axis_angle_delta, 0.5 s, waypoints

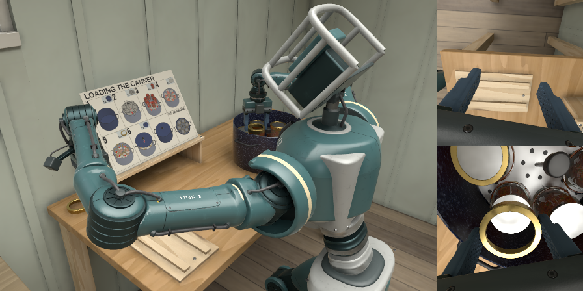R 466 -364 188, 0 0 -100, -64 -77 0, 72. L 440 398 261, 0 0 -100, 99 -17 0, 74. Base. Camera -247 755 765, 56 -69 -45, -77 -64 1

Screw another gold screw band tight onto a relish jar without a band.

right position: 0.1 -0.1 -3.7; rotation: 0.13 0.95 -0.29 0.1; gripper: 6.2
base: 0.0 0.0 0.0
